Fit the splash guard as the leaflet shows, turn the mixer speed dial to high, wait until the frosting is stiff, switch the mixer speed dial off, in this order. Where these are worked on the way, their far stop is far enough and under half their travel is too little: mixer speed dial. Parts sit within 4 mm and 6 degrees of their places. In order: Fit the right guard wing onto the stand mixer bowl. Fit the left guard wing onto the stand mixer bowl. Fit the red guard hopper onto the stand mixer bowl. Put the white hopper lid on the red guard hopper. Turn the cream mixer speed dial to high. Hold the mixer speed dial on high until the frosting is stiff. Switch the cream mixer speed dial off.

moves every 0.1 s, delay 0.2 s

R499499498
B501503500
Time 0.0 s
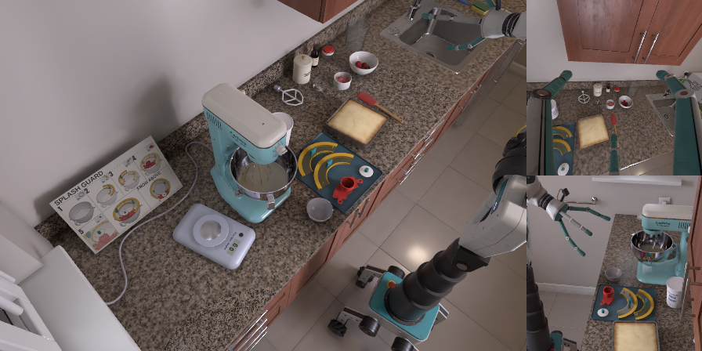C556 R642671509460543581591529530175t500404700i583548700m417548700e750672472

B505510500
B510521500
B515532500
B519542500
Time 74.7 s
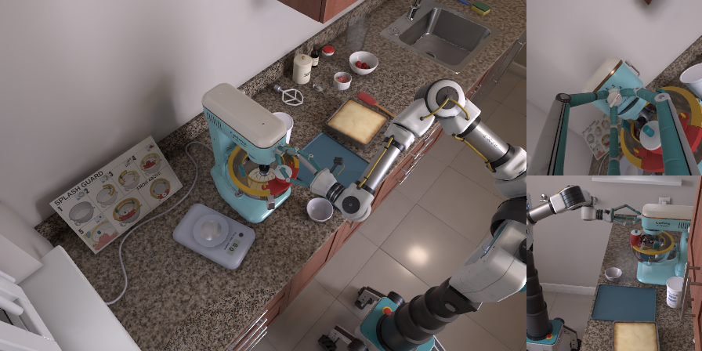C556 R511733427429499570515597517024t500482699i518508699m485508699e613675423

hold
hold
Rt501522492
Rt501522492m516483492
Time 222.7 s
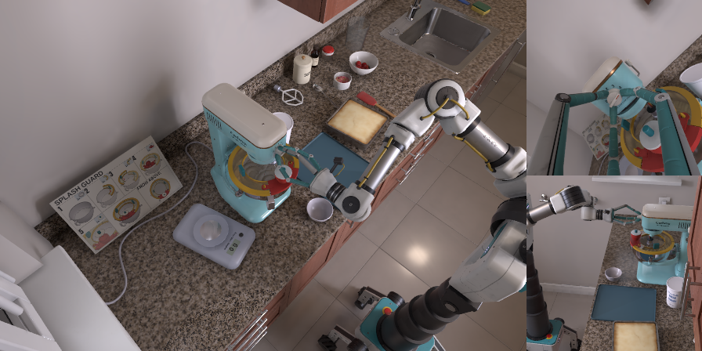C556 R512733427429499570515598516024t500482699i518507699m484507699e613675423

Rt501522492
Rt501522492
Rt501522492
Rt501522492
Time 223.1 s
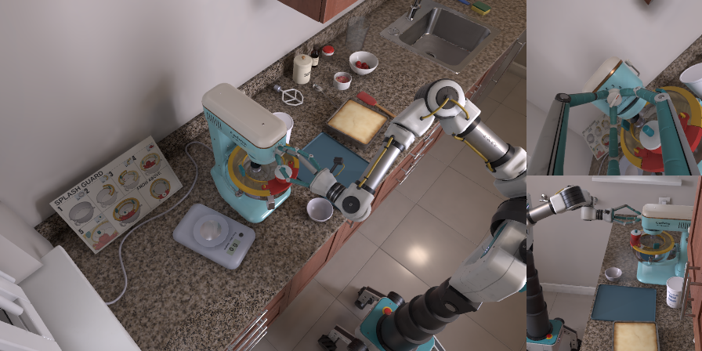C556 R512733427429499570515598516024t500482699i518507699m484507699e613675423

Rt501522492
Rt501522492
Rt501522492
Rt501522492
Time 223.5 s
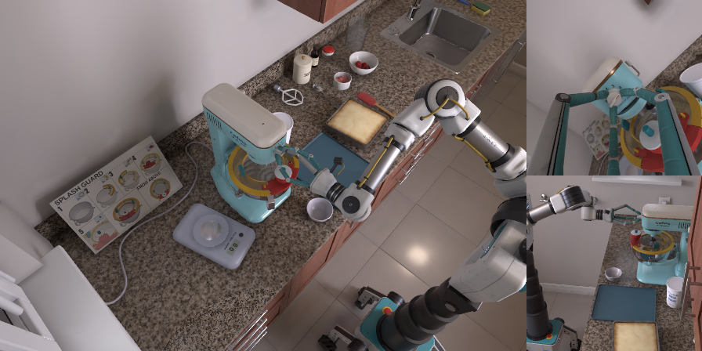C556 R512733427429499570515598516024t500482699i518507699m484507699e613675423

Rt501522492
Rt501522492
Rt501522492
Rt501522492
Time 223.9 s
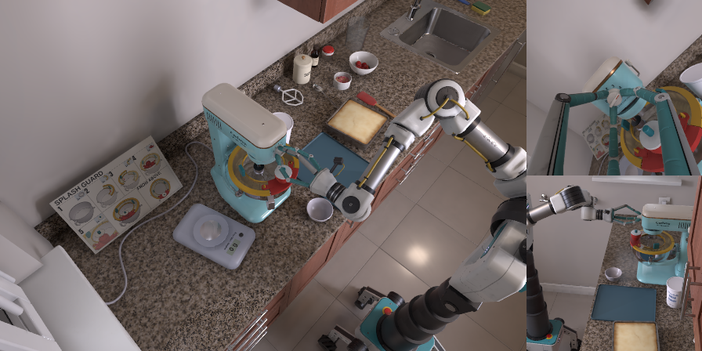C556 R512733427429499570515598516024t500482699i518507699m484507699e613675423

Rt501522492
Rt501522492
Rt501522492
Rt501522492
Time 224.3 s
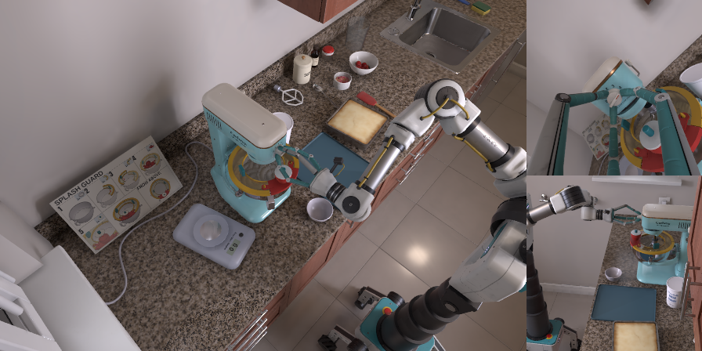C556 R512733427429499570515598516024t500482699i518507699m484507699e613675423

Rt501522492
Rt501522492
Rt501522492
Rt501522492
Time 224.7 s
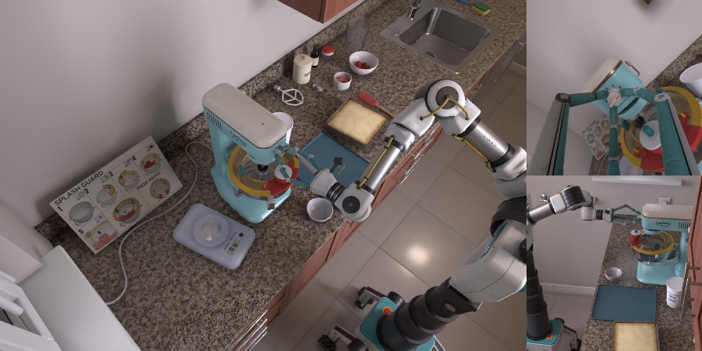C556 R512733427429499570515598516024t500482699i518507699m484507699e613675423

Rt501522492
Rt501522492
Rt501522492
Rt501522492
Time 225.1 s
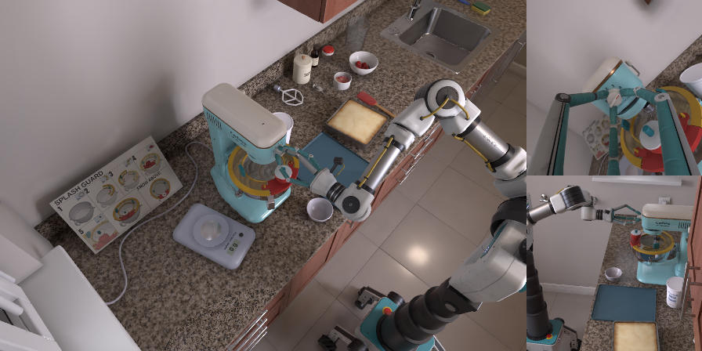C556 R512733427429499570515598516024t500482699i518507699m484507699e613675423

Rt501522492
Rt501522492
Rt501522492
Rt501522492
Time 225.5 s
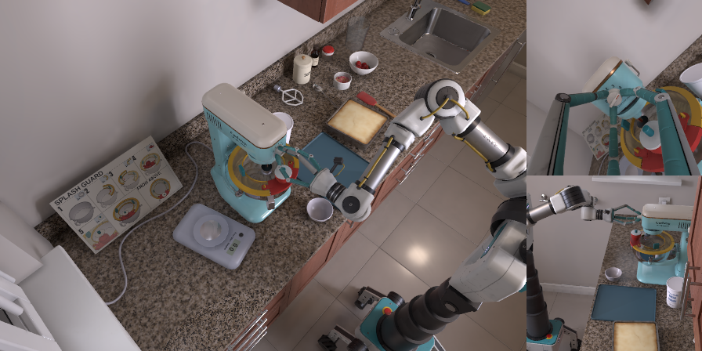C556 R512733427429499570515598516024t500482699i518507699m484507699e613675423

Rt501522492
Rt501522492
Rt501522492
Rt501522492
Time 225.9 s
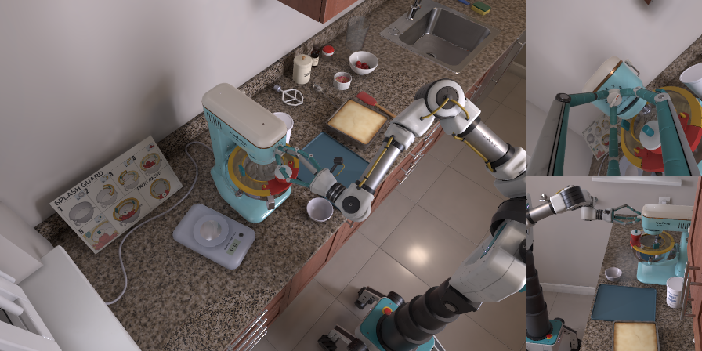C556 R512733427429499570515598516024t500482699i518507699m484507699e613675423

Rt501522492
Rt501522492
Rt501522492
Rt501522492
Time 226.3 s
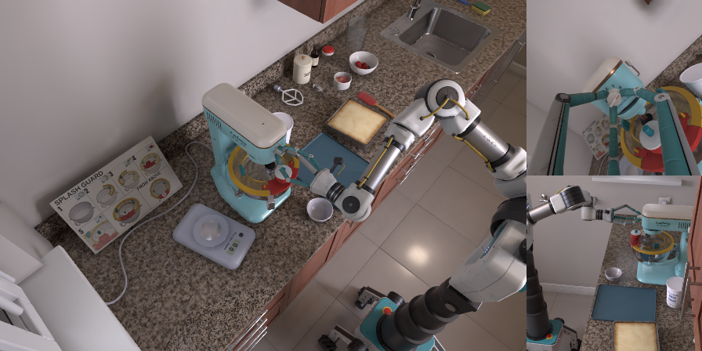C556 R512733427429499570515598516024t500482699i518507699m484507699e613675423

Rt501522492
Rt501522492
Rt501522492
Rt501522492
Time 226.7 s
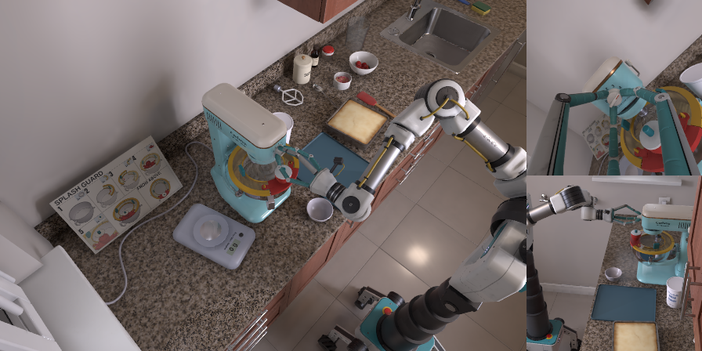C556 R512733427429499570515598516024t500482699i518507699m484507699e613675423

Rt501522492
Rt501522492
Rt501522492
Rt501522492
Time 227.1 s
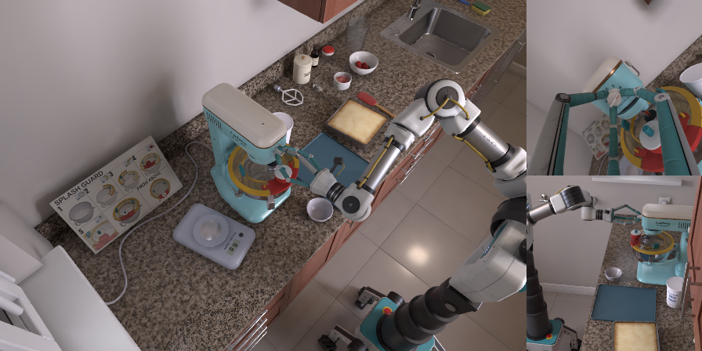C556 R512733427429499570515598516024t500482699i518507699m484507699e613675423

Rt501522492
Rt501522492
Rt501522492
Rt501522492
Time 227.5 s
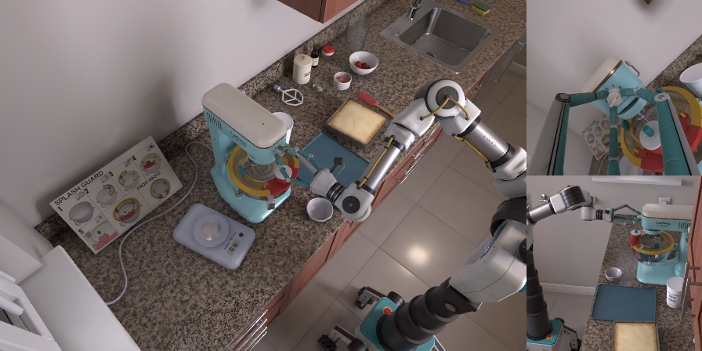C556 R512733427429499570515598516024t500482699i518507699m484507699e613675423

Rt501522492
Rt501522492
Rt501522492
Rt501522492
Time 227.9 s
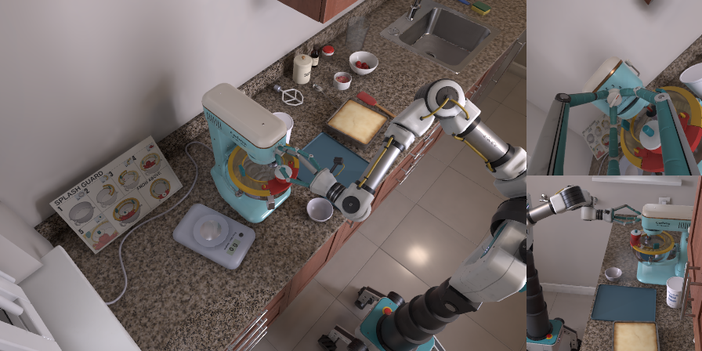C556 R512733427429499570515598516024t500482699i518507699m484507699e613675423

Rt501522492
Rt501522492
Rt501522492
Rt501522492
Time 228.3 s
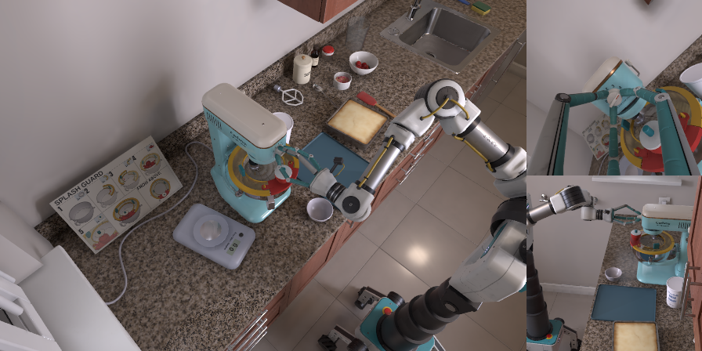C556 R512733427429499570515598516024t500482699i518507699m484507699e613675423

Rt501522492
Rt501522492
Rt501522492
Rt501522492
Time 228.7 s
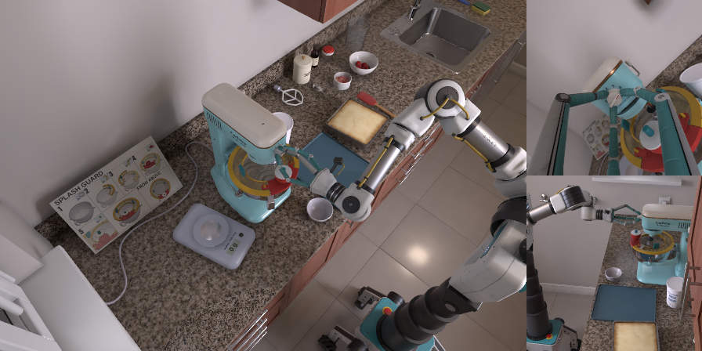C556 R512733427429499570515598516024t500482699i518507699m484507699e613675423

Rt501522492
Rt501522492
Rt501522492
Rt501522492
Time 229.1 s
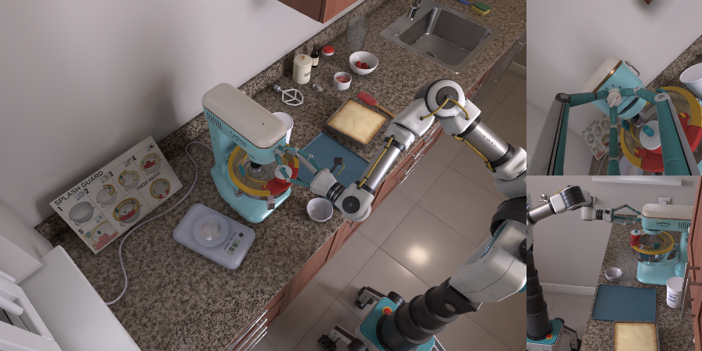C556 R512733427429499570515598516024t500482699i518507699m484507699e613675423

Rt501522492
Rt501522492
Rt501522492
Rt501522492
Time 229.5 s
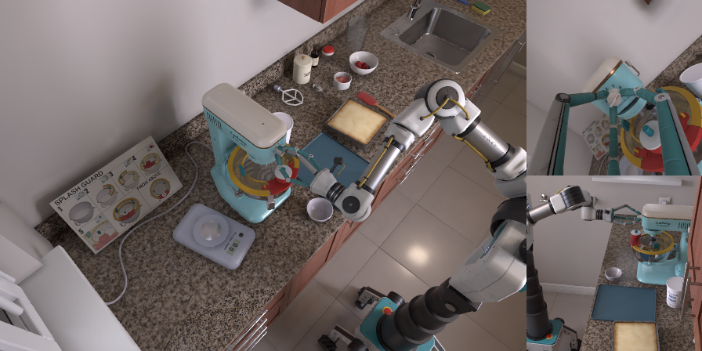C556 R512733427429499570515598516024t500482699i518507699m484507699e613675423

Rt501522492
Rt501522492
Rt501522492
Rt501522492
